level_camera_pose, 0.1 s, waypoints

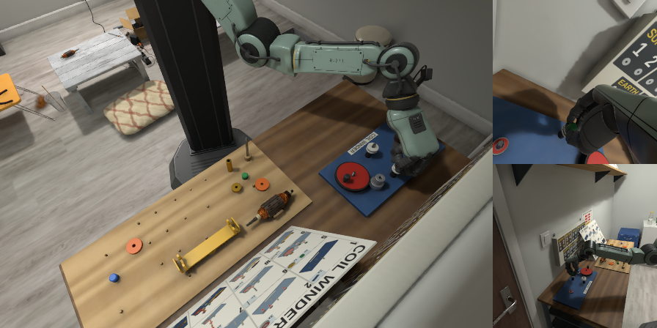R 371 599 374, 1 100 -4, 37 -4 -93, 10, tips 19 40 148, 32 71 150, 8 66 149, -13 51 67. Base. Camera 673, -4 84 54, 100 5 0
R593650344501600496537496407010t500500500i500500500m500500500r500500500 B500500500

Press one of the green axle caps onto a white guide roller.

R593649344501600496536496407027t500493501i500508500m500515501r500499506
